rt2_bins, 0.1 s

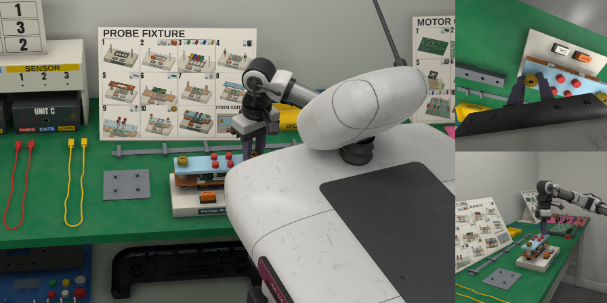R 682 -64 112, 1 0 -100, -27 96 0, 26. Camera -642 568 1205, 74 -32 -60, -37 -93 3

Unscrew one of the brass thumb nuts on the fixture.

0 128 128 128 128 128 128 164
